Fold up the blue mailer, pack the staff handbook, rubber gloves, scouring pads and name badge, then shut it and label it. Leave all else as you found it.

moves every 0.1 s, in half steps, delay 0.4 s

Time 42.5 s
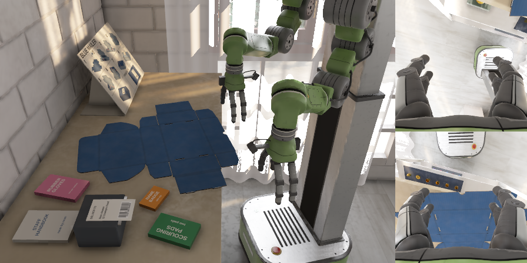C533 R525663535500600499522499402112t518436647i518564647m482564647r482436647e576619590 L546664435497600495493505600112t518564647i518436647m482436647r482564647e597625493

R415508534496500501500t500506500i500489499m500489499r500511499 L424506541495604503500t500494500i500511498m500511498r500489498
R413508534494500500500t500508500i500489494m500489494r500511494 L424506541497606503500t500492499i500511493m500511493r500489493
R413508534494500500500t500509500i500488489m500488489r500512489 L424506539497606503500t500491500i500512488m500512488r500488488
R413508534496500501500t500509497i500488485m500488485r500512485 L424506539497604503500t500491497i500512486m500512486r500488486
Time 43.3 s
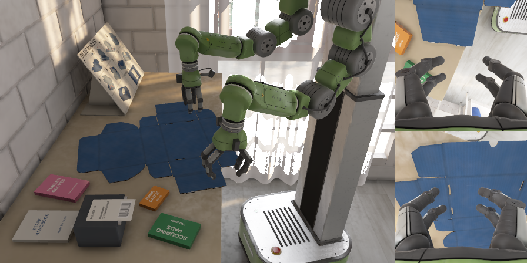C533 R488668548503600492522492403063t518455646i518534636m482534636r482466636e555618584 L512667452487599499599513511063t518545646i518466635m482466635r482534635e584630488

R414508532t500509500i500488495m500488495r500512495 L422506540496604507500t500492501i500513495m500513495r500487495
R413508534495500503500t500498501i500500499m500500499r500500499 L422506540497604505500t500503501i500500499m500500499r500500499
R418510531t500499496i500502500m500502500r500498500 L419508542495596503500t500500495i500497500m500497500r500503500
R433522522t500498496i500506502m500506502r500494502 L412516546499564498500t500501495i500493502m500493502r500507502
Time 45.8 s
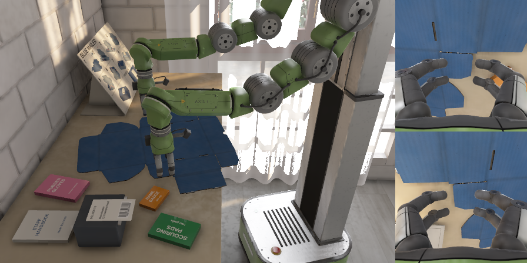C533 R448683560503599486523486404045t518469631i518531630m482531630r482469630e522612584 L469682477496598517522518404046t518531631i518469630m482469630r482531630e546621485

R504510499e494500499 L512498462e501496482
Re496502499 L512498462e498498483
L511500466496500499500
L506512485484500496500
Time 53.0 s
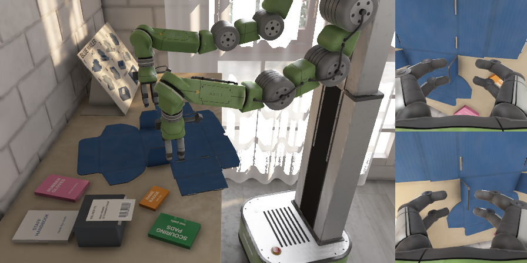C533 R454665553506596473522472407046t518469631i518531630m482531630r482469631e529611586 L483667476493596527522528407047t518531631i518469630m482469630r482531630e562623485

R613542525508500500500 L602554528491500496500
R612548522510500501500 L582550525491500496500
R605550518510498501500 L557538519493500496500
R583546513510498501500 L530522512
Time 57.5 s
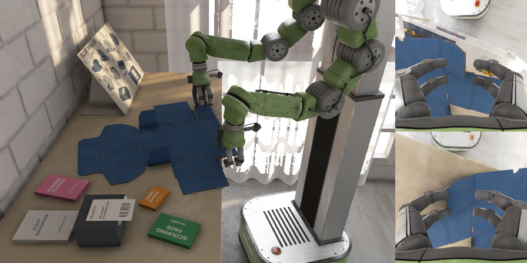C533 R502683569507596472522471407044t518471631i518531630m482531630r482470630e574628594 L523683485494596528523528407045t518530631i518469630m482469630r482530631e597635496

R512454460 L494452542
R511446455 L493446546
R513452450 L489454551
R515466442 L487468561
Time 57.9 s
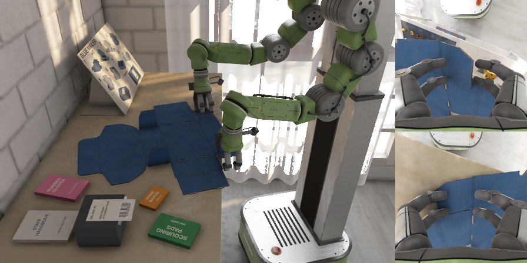C533 R504683561506596473522473406046t518469631i518531630m482531630r482469631e576628594 L521683492494596527523527407046t518531630i518469630m482469630r482531631e597637497

R515482440 L485484566
R512492460 L486506571
R506496485 L486522571
L489538559
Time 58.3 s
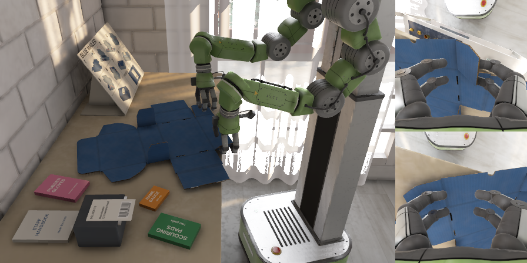C533 R506675552506596474522473406046t518469631i518531630m482531630r482469631e575626593 L518675502493596526523527406046t518531630i518469630m482469630r482531631e596634498

L491546545
L496540526
L499526510
L501512502
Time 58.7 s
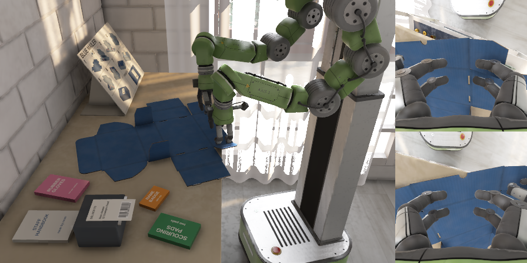C533 R508674546506596473522473406046t518469631i518531630m482531630r482469631e574626592 L515679516494596526523527406046t518531630i518469630m482469630r482531631e594635499

R502500499 L502500499
R504502491 L505476489
R505504479 L506456477
R510516461 L510450461
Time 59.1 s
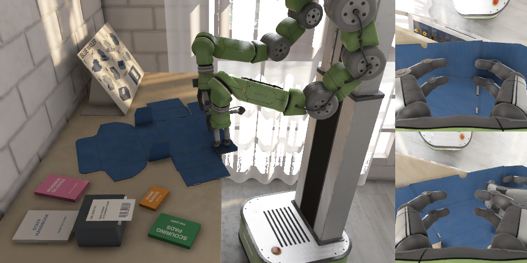C533 R508674547506596473522472407046t518469631i518531630m482531630r482469631e574626592 L514685519494596527523527407046t518531630i518469630m482469630r482531631e594637499

R515530450e497506495 L514456452e501492496
R514540454 L510472461
R511544466 L506488477
R507536479
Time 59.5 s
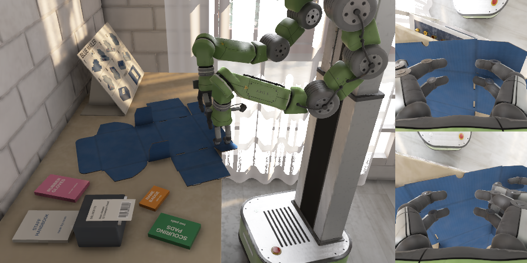C533 R509676541506596473522473407046t518469631i518531630m482531630r482469631e573627592 L516677513493596527523528407046t518531630i518469630m482469630r482531631e595634499

R504522491 Li500499501m500499501
R505510497 L500500506
R501496502
R497464522 L502498499
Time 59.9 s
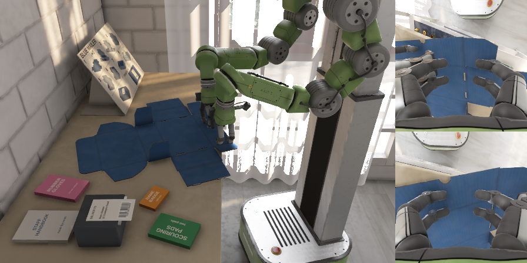C533 R511684534507596473522472407046t518469631i518531630m482531630r482469631e573630590 L517674509493596527523528407045t518531630i518470630m482470630r482531631e595634498

R491434543 L506494485
R489436561 L514480454
R486452571 L517464426
R485464577 L511456414
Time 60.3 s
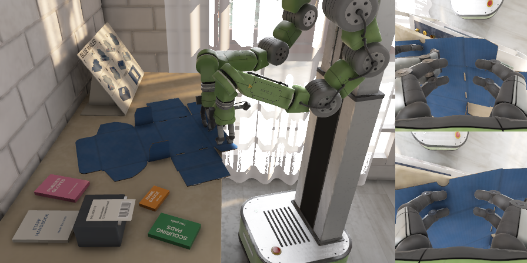C533 R510683536506596473522472407045t518469631i518531630m482531630r482469631e573629591 L517674509493596527523528407046t518531630i518469631m482469631r482531631e595634498

R481464576e501490504 L500458411e477458486
R473460576 L484480401
R460460577 L470504391
R440480584e452468502 L455528392496500499500
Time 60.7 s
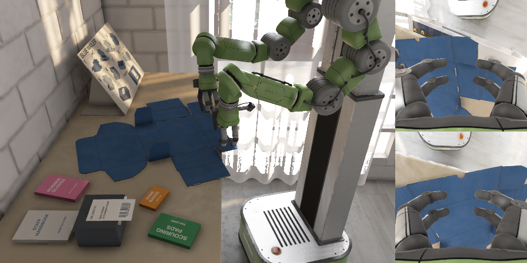C533 R507672549506596472522472407046t518469631i518531630m482531630r482469631e575625593 L519668496493596527523528407046t518531630i518469631m482469631r482531631e595630497

R423502586 L447542398492500498500e433502456
R414526579504500499500 L443550405490500499500e435502457
R408542572508500502500 L445554414488500499500
R410550564510500502500 L460556445487500501500
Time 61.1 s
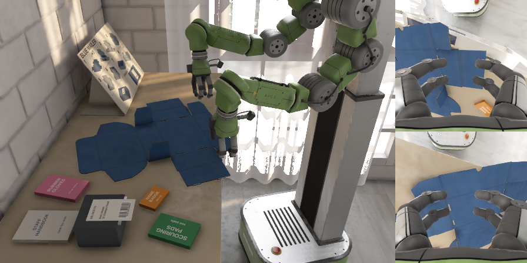C533 R496665568506596472522472407046t518469631i518531630m482531630r482469631e569621593 L512669471494596527523528407046t518531630i518469631m482469631r482531631e584626490

R416552555509500504500e425496510 L476550473489500501500e487512495
R441554537509500504500 L492532492
R469550517509500506500 L498510500
R488532505507500506500
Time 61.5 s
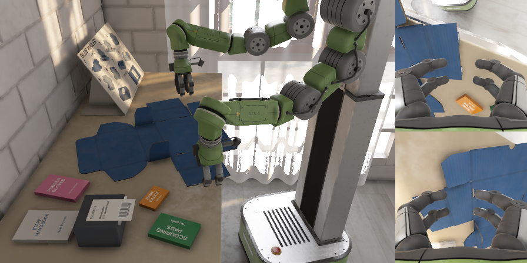C533 R479673580507597476523475406046t518469631i518531630m482531630r482469631e552621595 L503679457496597522523522405046t518531630i518469631m482469631r482531631e572627481

R498512501 L504500501498500501500
L502498500
hold
hold
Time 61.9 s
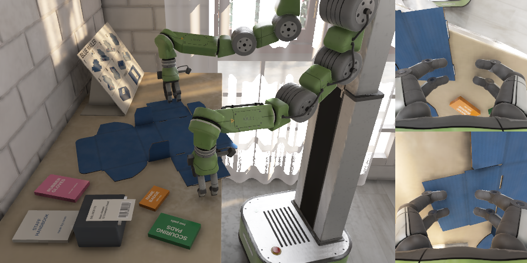C533 R470683585505598481524480405046t518469631i518531630m482531630r482469631e544622596 L501684455496598519523520405046t518531630i518469631m482469631r482531631e571628481

hold
hold
L500498502
hold
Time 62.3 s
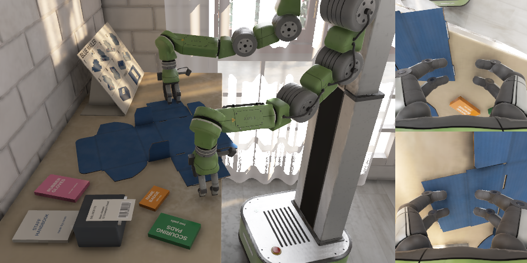C533 R470684585504598481524481405046t518469631i518531630m482531630r482469631e545622596 L501684455496598519523519404046t518531630i518469631m482469631r482531631e572628481

hold
hold
R513486507498494500500 L521492524502496500500
R525472515496488499500 L541484552502490500500e546514532
R544468513494486499500 L562476580504486501500e569518546
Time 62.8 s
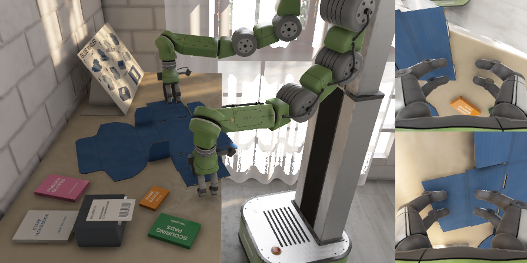C533 R470684585504598481524481405046t518469631i518531630m482531630r482469631e545622596 L501684456496598519523519404046t518531630i518469631m482469631r482531631e571628481

R559474505495488497500 L571472596506486501500
R570486493 L569480610506490501500
R572498483497498497500 L559494616506496500500
R567516478 L550512614506498500500
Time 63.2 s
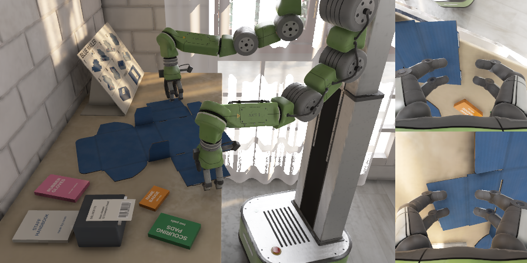C533 R475679587506598479530478407046t518469631i518531630m482531630r482469631e548620596 L508681465494598519528520406046t518531630i518469631m482469631r482531631e580631488

R555532477495500497500 L543530600508500500500
R534540482 L527540565
R513536489 L511538530
R506528491 L499528512
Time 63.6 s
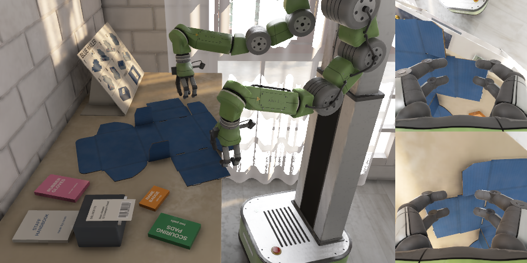C533 R491680584508597477532476408046t518469631i518531630m482531630r482469631e561621596 L521680491491597522533524408046t518531630i518469631m482469631r482531631e598632497

R504516491 L498518510
R506504483 L496506517504500501500
R513500474496500499500 L496500526
R516498469 L492496531
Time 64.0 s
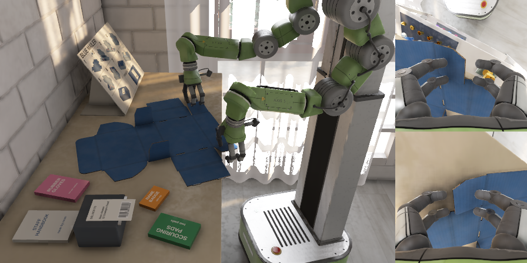C533 R494687581509597475532474409046t518469631i518531630m482531630r482469631e565625595 L523687498492597524532526409046t518531630i518469631m482469631r482531631e603634499

R514496470 L492496531
R508488477 L494486523
R506476485 L496476516
R506464485 L497466514
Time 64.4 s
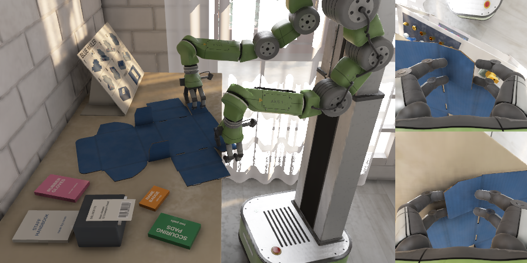C533 R496687576510596474531473409046t518469631i518531630m482531630r482469631e567625595 L521687503491596525532527409046t518531630i518469631m482469631r482531631e603634499

R509458480 L495460519
R511460472 L493460529502500500500
R515464465 L490464532
R520474453500502500500 L490474522500502500500
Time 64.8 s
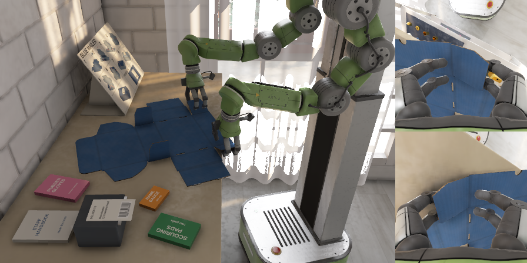C533 R497681572509596474531472409046t518469631i518531630m482531630r482469631e568625594 L520682507491596525532527409046t518531630i518469631m482469631r482531631e602633499

R524482446500504500500 L493482504500506500500
R530490439498508500500 L496488491502508500500r500499499
R532492438498508500500r500503499 L500492484502510500500r500498499
R531496442498508500500 L503496480500510500500t500499500
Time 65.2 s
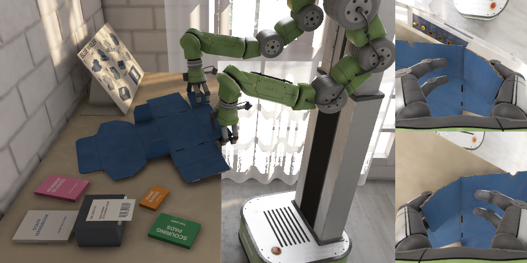C533 R500675565509596474531473409046t518469631i518531630m482531630r482467631e570623593 L518676512491596525532527409046t518531630i518469631m482469631r482532631e599631499

R525498449500508500500 L503498480500508500500
R520500462500506500500t500503499r500502500 L503500488500506500500t500497500r500498499
R513498474498504500500r500501500 L500502500500504500500r500499500
R505500487 L495514530r500499500
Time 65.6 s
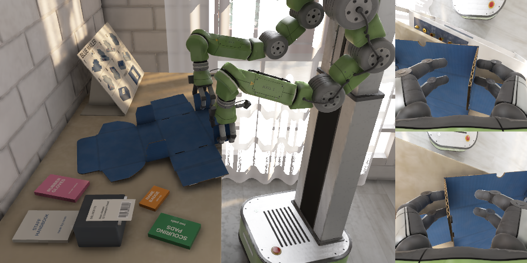C533 R505674553507596474526473407048t518467631i518531630m482531630r482468630e573625593 L517674509493596527526527407048t518533631i518469631m482469631r482532631e597630498

Rr500499500 L488526555
L490540557
L493546546r500500501
L498540526
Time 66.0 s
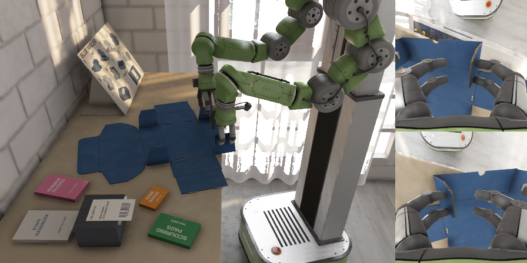C533 R508674546507596473523473407046t518469630i518531630m482531630r482470630e574626592 L517675510494596527523528407046t518531631i518469631m482469631r482531630e596630498

L499526512t500501500
L501512504
R502500499 L502502500r500501501
R504502491t500500501 L504482491
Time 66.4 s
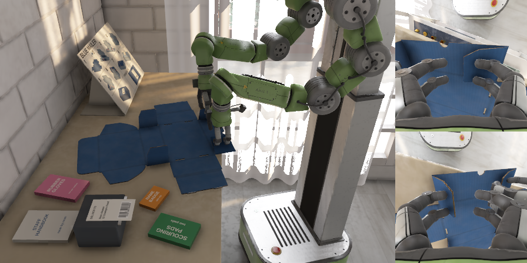C533 R508674546507596473523472407045t518470630i518531630m482531630r482469630e574626592 L515684519494596527523527407045t518530631i518469631m482469631r482531631e595633499

R507504479 L508458477
R510516461 L512448462
R513528450 L514456452r500501500
R514540454 L512472460
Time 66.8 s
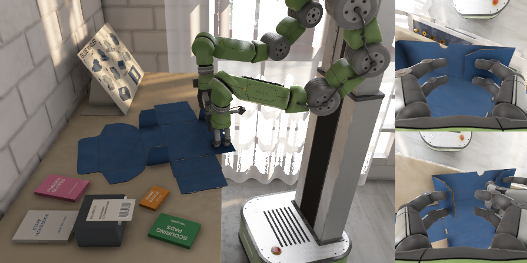C533 R508674545507596473523472407045t518469631i518531630m482531630r482469630e574626592 L515682518494596527523527407046t518531631i518469631m482469631r482531631e595633499

R511544464 L506486477
R507536479 L502496492r500499500
R504522491 Li500499500
R505510497
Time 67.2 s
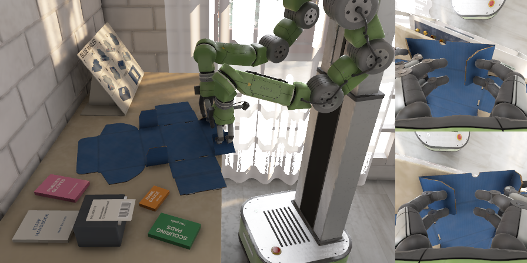C533 R510680537507596473523472407046t518469631i518531630m482531630r482469630e573629591 L517675510493596527523528407046t518531631i518469631m482469631r482531631e596630498

R504502501t500499500r500500501 L500498506i500497500m500497500
R499474518 L500498498i500496500m500496500
R494442542t500498501 L504494484e500508500
R487436561r500499501e503488505 L511478455e501498496
